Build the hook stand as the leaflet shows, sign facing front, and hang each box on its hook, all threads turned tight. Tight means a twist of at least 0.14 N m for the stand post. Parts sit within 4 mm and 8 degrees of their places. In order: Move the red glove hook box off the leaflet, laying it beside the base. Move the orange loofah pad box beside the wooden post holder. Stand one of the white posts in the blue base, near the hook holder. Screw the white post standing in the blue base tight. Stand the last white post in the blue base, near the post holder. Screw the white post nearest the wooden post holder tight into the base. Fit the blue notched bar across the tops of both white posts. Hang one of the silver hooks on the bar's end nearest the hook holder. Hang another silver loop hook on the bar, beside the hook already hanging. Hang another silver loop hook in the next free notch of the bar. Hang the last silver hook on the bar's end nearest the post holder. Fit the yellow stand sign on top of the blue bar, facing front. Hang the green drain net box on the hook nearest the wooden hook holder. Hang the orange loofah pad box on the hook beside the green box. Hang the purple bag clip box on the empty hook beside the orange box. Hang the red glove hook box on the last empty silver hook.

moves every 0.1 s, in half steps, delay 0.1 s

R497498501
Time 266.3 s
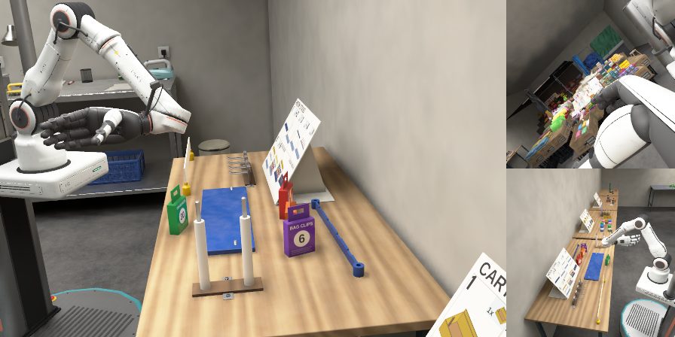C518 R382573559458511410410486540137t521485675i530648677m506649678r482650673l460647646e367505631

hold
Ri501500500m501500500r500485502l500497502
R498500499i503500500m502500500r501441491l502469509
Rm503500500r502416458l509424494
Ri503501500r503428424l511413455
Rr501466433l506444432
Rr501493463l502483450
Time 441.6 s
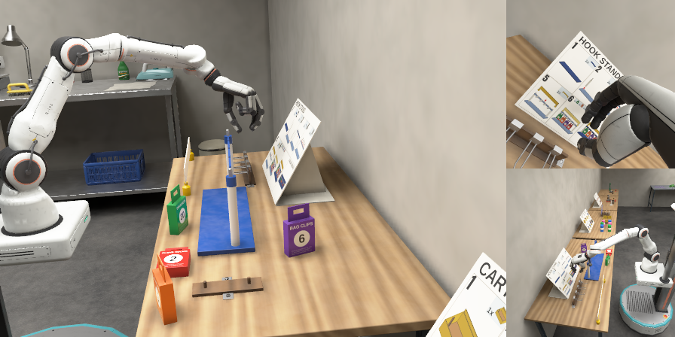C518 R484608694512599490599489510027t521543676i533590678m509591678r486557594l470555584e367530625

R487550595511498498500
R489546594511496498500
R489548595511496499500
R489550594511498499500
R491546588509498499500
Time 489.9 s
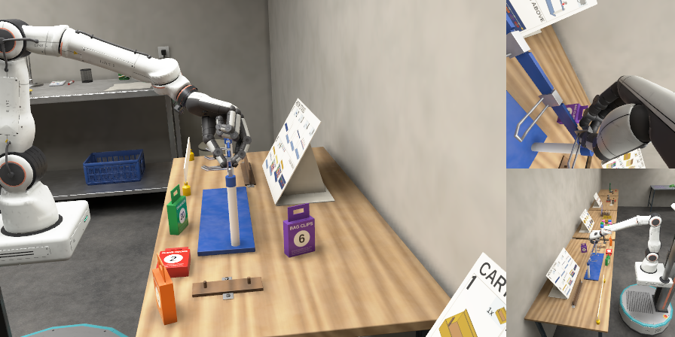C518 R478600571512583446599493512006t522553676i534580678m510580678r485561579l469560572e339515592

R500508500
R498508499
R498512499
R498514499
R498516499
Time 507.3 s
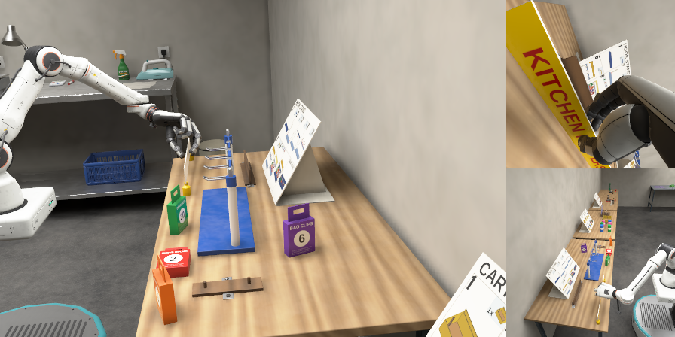C518 R426634714525576439596475509017t522548676i533585678m509586678r486557593l470555584e321537676

Rt500499501i500501500m500501500r500500501l500500501
Rt499498502i500500501m500499501l500500501
Rt499498502i501500501m500498501
Rt500503500i500496500
Rt500506500i500495500m500495500
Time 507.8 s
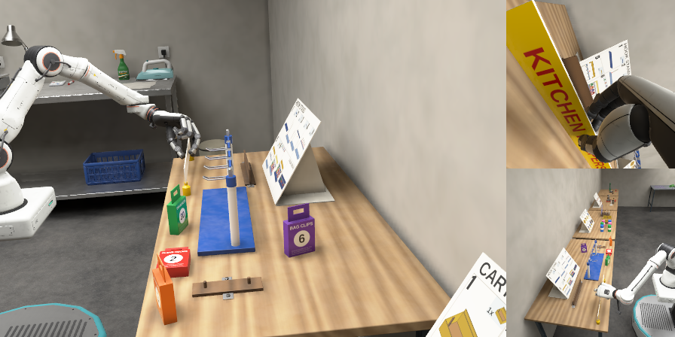C518 R426634714525576440596475509014t521548677i533584678m509583678r486557594l470555585e321537676

Rt500505500i500496500m500496500
Rt500504500i500496500m500496500
Rt500499500i500495500m500501500
Rt500499500m500501500
Rt500505499i500499500m500497499
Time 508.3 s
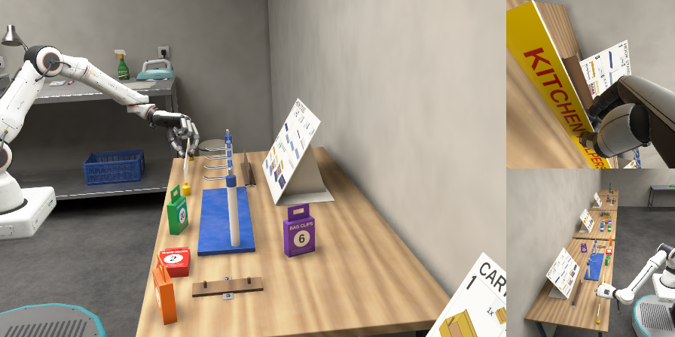C518 R426633714525576440596476509004t521553677i534576678m509580678r486557594l470555585e321537676

Rt501515496i499496498m499492497r500501497l501500497
Rt502523492i498492496m499488495r500500496
Rt503525490i497490495m499487494r500500496l501501496
R499494497i497489496r500500496l501501496
R499478491r500500496
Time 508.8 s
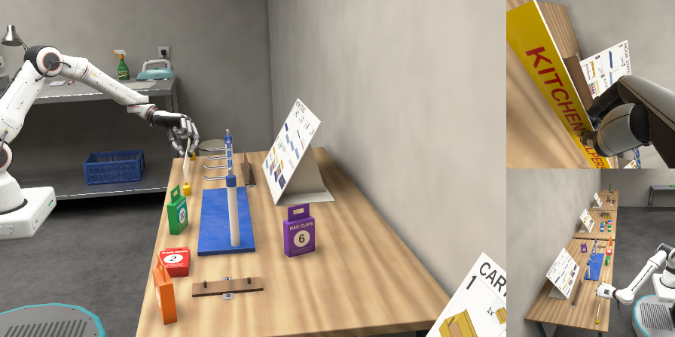C518 R426634714525576440597476510000t521557676i533575677m509578678r486557590l470556581e321537676

R502456482t502523491i498488495r500501496l501501497
R508442456r500501496l500501497
R515436431499502502500
R517434417499504504500r500501496l500501497
R519430412499506502500
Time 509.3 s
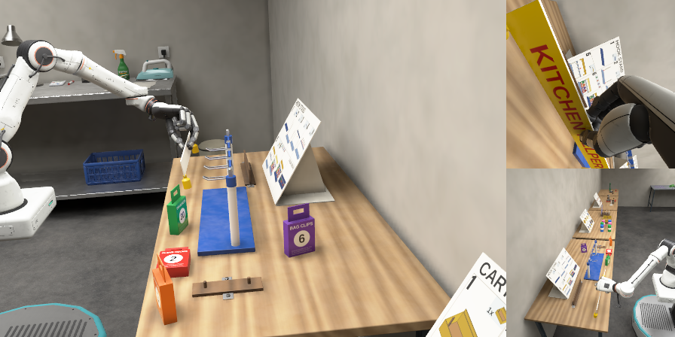C518 R428621704524576439597476509000t522556676i534575677m509576677r486558584l470558576e318529666

R519430412499508502500r500501496l500501497
R519432413499508502500
R519432413497508503500r499502498l500501498
R519430413497508503500
R520428416499506502500
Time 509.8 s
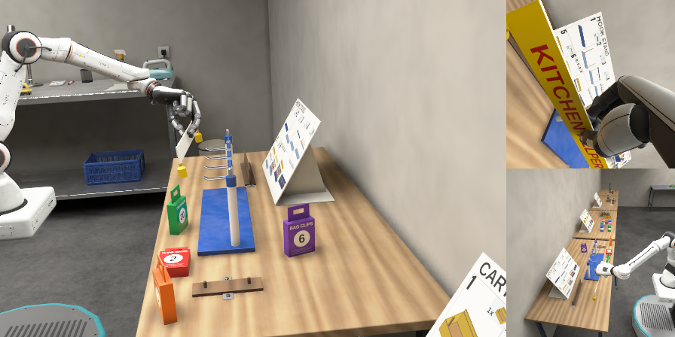C518 R434603680518576437598480503000t522556676i534575677m509576677r486560580l469559572e313522653

R521426414499504502500
R521424414497504501500
R522426417497502501500
R526430418499500502500
R531432415499500502500
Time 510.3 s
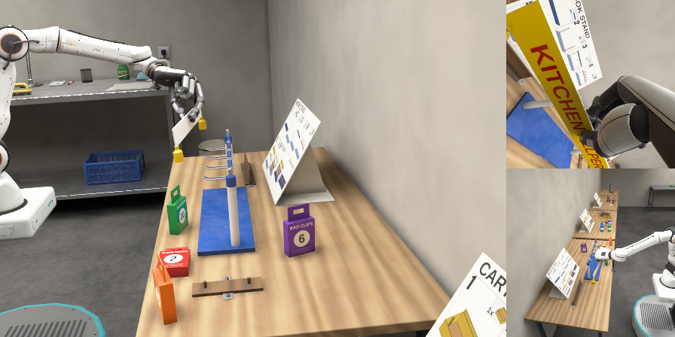C518 R441584658514576436598482500000t522556676i534575677m509576677r485560580l469559572e309519644

R536438411499498502500
R542446409499496502500
R548460409500494500500
R554472410500494500500
R559482408500494500500
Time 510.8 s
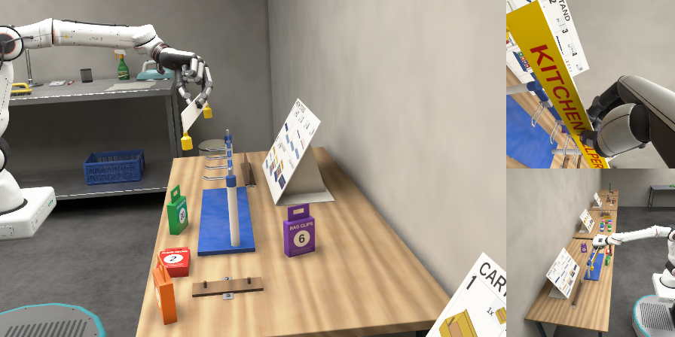C518 R453571635513577437599485503000t522556676i534575677m509576677r485560580l469559572e313519638

R563490407500494500500
R564498412500494500500
R562502417
R553506431499496497500
R539510448
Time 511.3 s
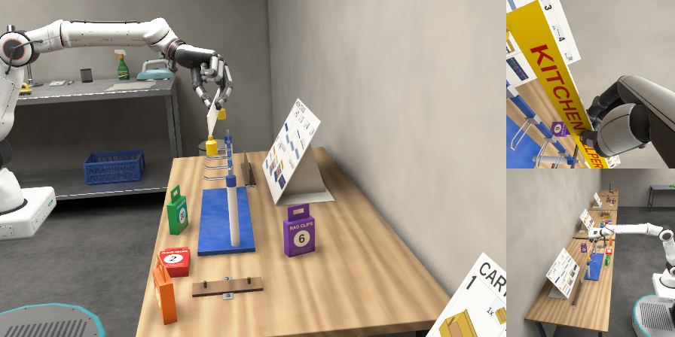C518 R469570614514578438599488507000t522556676i534575677m509576677r485560580l469559572e324524634

R520514473
R508518490
R502512501
R499504502500500500500
hold
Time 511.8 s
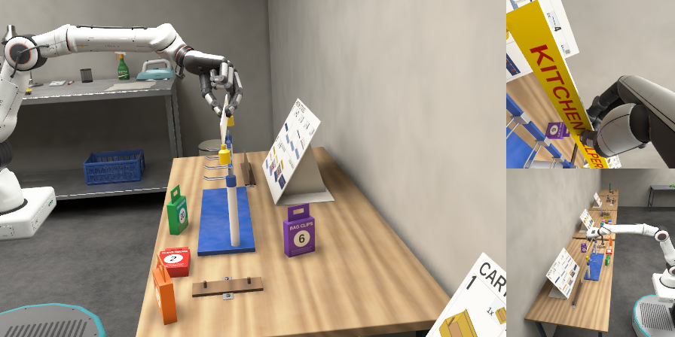C518 R475573606515577438599487508000t522556676i534575677m509576677r485560580l469559572e328526632

R498498499t500523491i497489496r500501499
hold
R500500500500498500500
R501504503501494503500
R501508504501494504500
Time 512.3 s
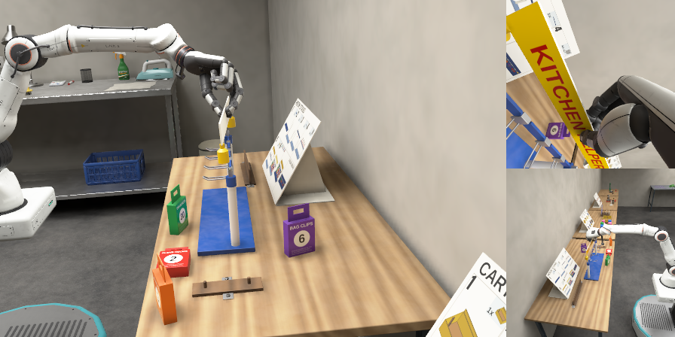C518 R475574606515577439599487508000t522556676i533576678m509576677r486561579l469559572e329526632

R501506504501494504500
R501504504
R500498500
hold
hold
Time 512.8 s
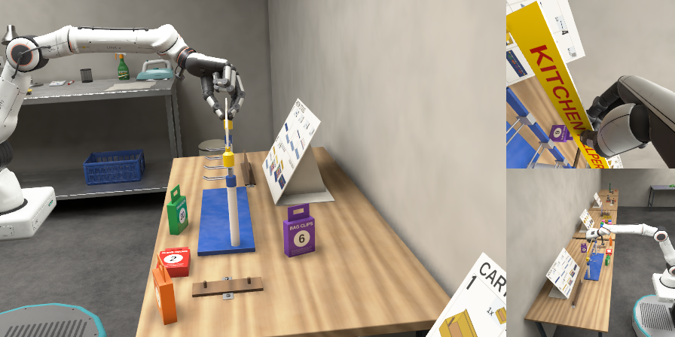C518 R476576607515578440599490512000t521556676i533576678m509576677r486561579l469559572e330527632

hold
hold
R496498501
hold
hold
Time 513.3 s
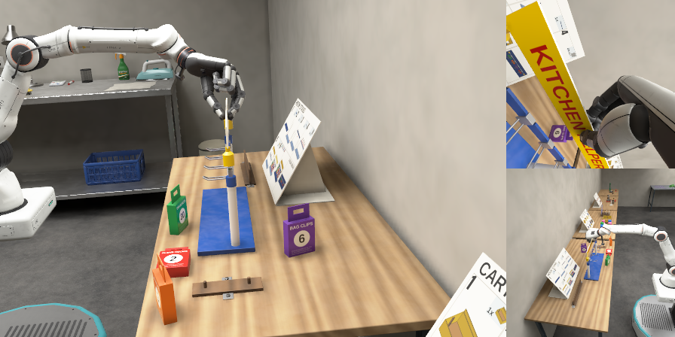C518 R476576607515578440599490512000t521556676i533576678m509576677r486561579l469559572e329527632

hold
R497498501502498501500
R497500501504498501500
R498500499
R498504499
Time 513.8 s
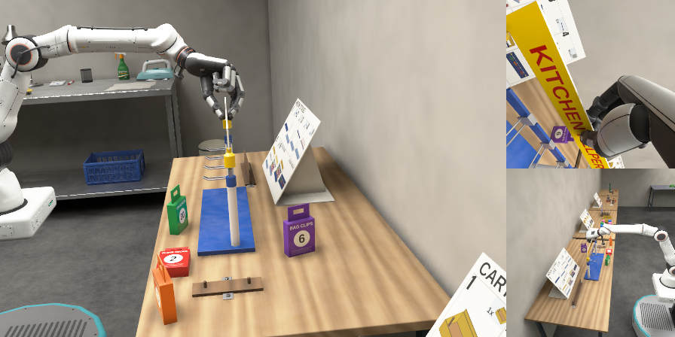C518 R476576608516579441599490513000t521556676i533576678m509576677r486561579l469559572e329527632

R498504499
R498504499
R496504499
R496506499
R498504499
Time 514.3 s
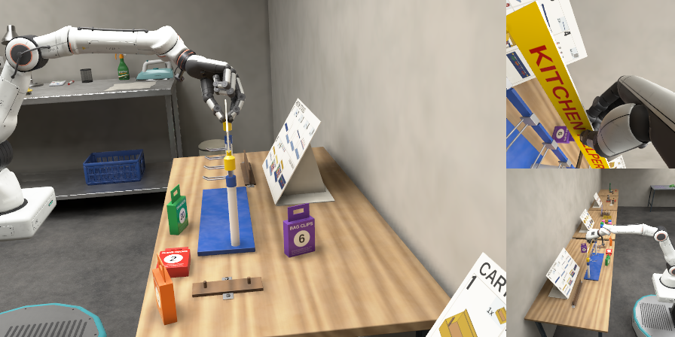C518 R475578608515579441599490513000t521556676i533576678m509576677r486561579l469559572e329527632

hold
hold
hold
R498508499
R498516499
R498520499
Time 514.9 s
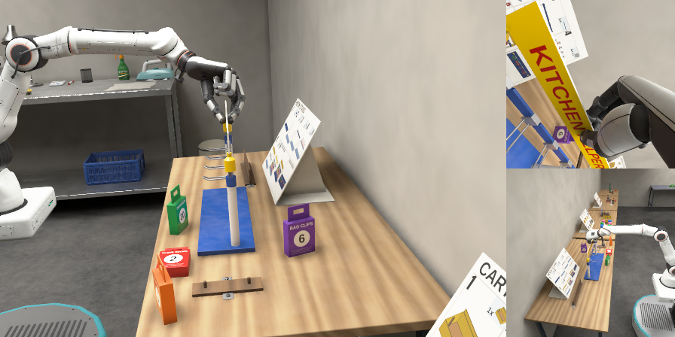C518 R476579608516579441599490513000t521556676i533576678m509576677r486561579l469559572e329527632

R496512501
R496506501
R498500499
hold
hold
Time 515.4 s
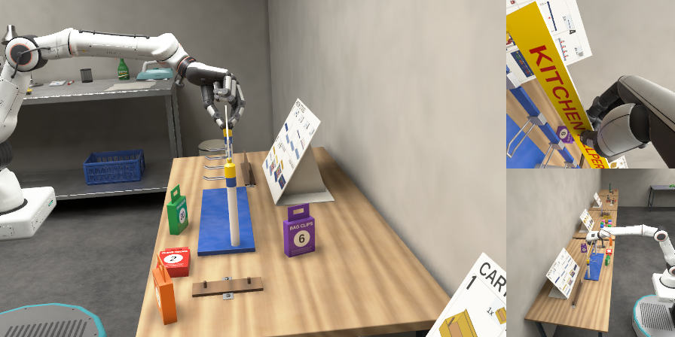C518 R475583608516579441599490513000t521556676i533576678m509576677r486561579l469559572e329527632

Rt499517494i499492497m499492497
Rt500506498i500497499m500497499
Rt500499500i500501500m500501500
Rt500499500i499502500
Rt500499500i499502500m500502500
Rt500498500i500502500m500502500
Rt500494500i500506500m500506500r500499502l500499502
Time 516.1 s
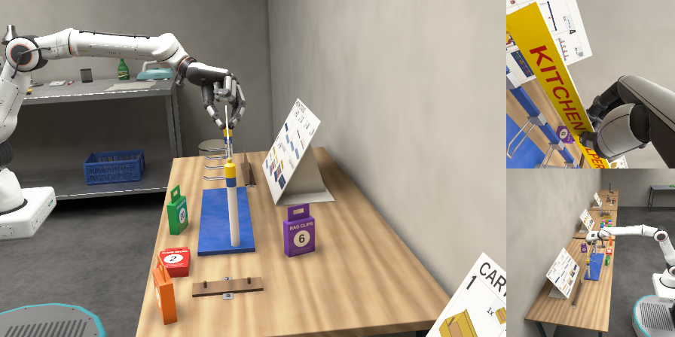C518 R475583608515579441599490513003t521554677i533578678m509579678r486561579l469559572e329527632

Rt500489500i501511500m500511500
Rt500485500i501516500m500516500r500497509l501497507
Rt500483500i501518500m500517500r500498506l501498504
Rt500482500i500518500m500518500l501498508
Rt500481500i500518500m500518500r500500503
